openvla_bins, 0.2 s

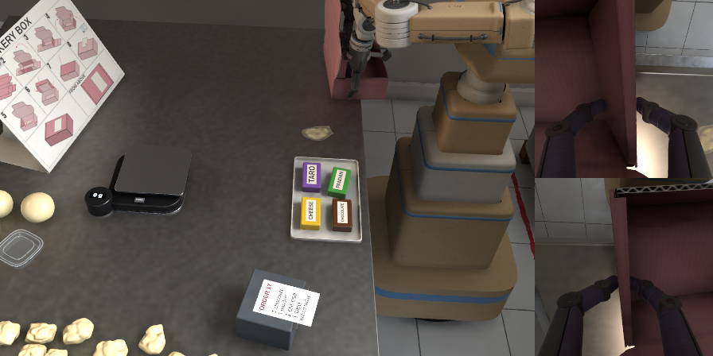R 234 -409 1890, -9 75 65, -6 65 -76, 3, tips 0 -12 145, 0 7 145. L 228 -248 1746, -10 67 74, 2 74 -67, 32, tips 0 19 145, 0 -29 146. Base. Camera 1114, 2 -69 -72

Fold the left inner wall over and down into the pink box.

128 128 128 128 128 128 0 128 128 128 128 128 128 128 129 128 128 128 128 27 128 127 127 128 130 128 128 128 128
